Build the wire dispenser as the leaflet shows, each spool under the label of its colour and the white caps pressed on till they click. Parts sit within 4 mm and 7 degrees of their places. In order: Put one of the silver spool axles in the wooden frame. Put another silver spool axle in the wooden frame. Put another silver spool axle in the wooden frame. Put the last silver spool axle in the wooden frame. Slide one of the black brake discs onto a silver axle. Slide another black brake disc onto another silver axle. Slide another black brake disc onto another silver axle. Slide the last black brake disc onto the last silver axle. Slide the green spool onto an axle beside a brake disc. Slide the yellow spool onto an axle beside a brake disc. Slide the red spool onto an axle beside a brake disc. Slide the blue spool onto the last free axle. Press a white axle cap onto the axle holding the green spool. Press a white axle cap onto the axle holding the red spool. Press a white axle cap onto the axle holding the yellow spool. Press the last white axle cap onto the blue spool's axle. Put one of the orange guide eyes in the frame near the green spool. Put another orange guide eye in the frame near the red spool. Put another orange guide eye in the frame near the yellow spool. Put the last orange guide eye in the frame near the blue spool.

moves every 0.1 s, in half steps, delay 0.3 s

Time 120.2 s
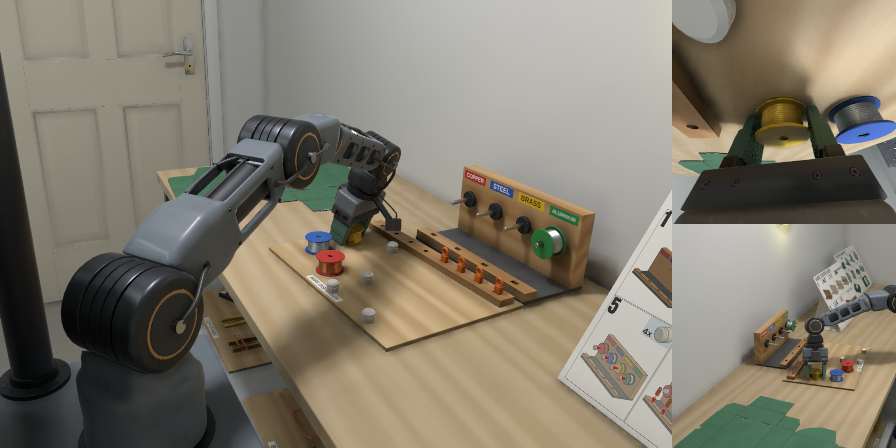C521 R507627549475594521436500423053e480559467

R530474474494494466500
R536476472493492464500
R537478469493492464500
R537480469493492462500
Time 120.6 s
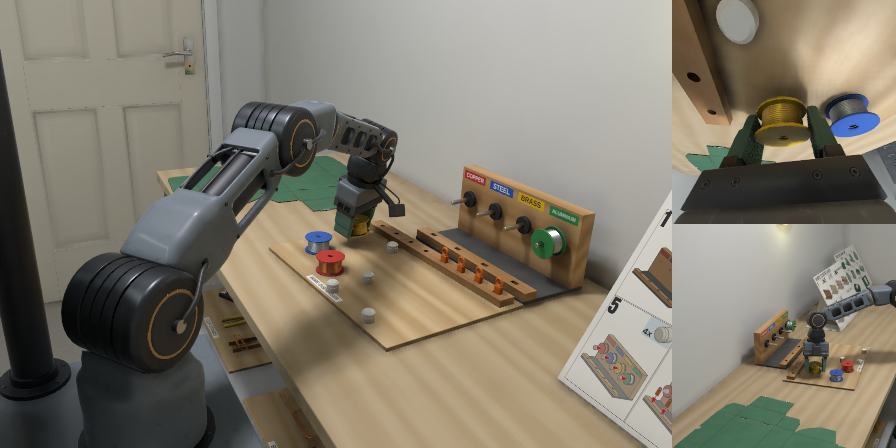C521 R510621547486597519438506422053e479552465

R537482469493490462500
R537484469493488464500
R537484469493488464500
R537486469493488464500
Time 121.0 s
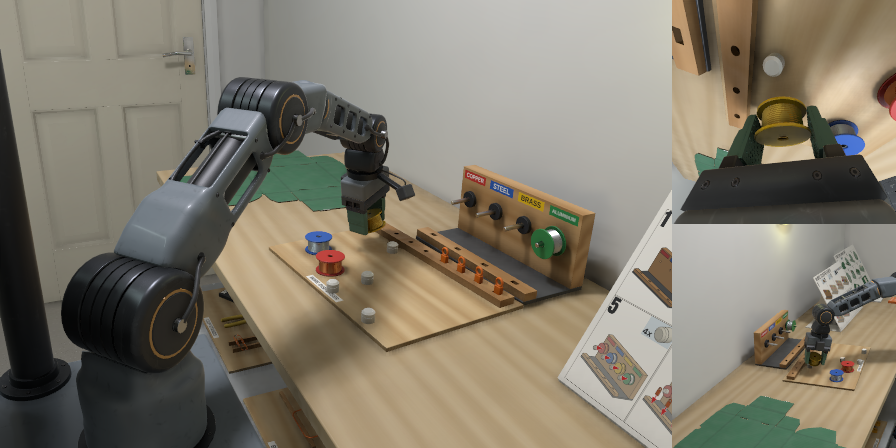C521 R518616540512598514446518418053e475544461

R537486469492486464500
R537488469492486464500
R539488469492484464500
R539490469492484464500
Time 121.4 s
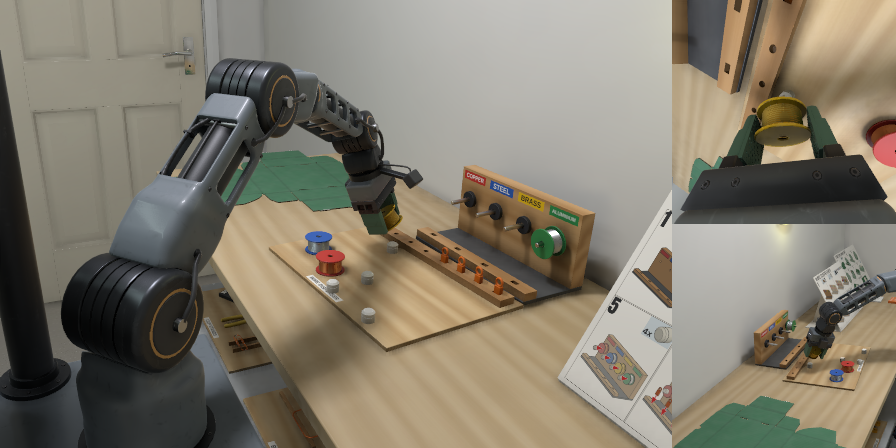C521 R526613534537592512460527412053e472537457

R539490469492482466500
R537492469493482468500
R539492469492480466500
R539494469491480467500
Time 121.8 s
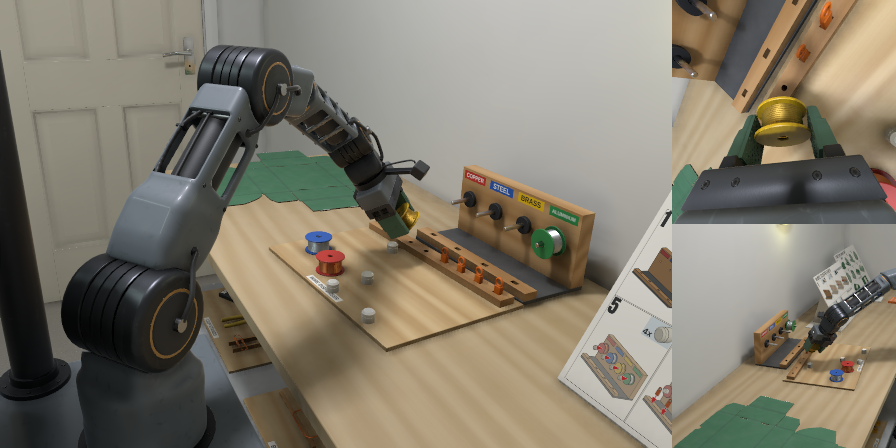C521 R534611527558581512479529407053e471533453

R539494469491478467500
R540496470491478469500
R540496472490478472500
R539498473490476472500
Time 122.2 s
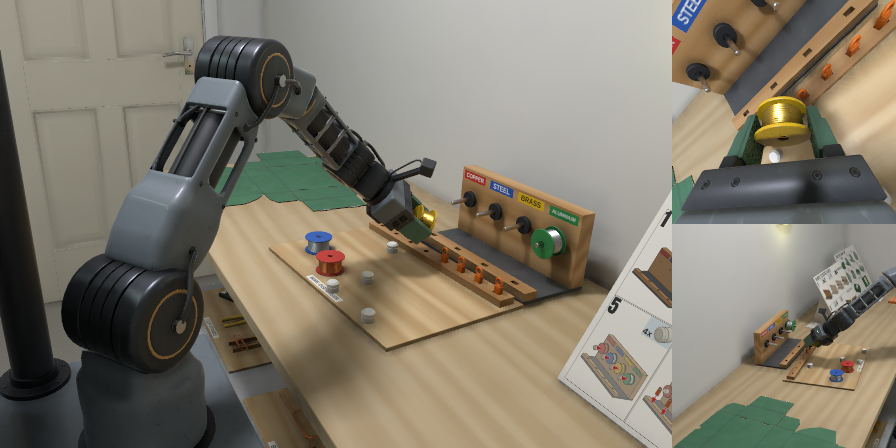C521 R542610520573566518500526404053e472530449

R539500473490476472500
R539502475488476472500
R541504479489476474500
R542506482491478478500
